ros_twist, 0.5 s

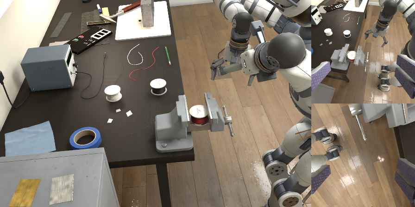R 284 -76 879, 13 0 -99, 93 -36 12, 120. L 321 223 1137, 12 -77 -63, -98 -17 3, 120. Camera 527 970 1639, 3 -78 -62, -99 4 -10

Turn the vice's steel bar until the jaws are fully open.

right_twist: {linear: {x: -0.060, y: 0.100, z: -0.099}, angular: {x: -0.12, y: -0.20, z: 0.62}}
right_gripper: {position: 0.120}
left_twist: {linear: {x: 0.000, y: 0.000, z: 0.000}, angular: {x: 0.00, y: 0.00, z: 0.00}}
left_gripper: {position: 0.120}
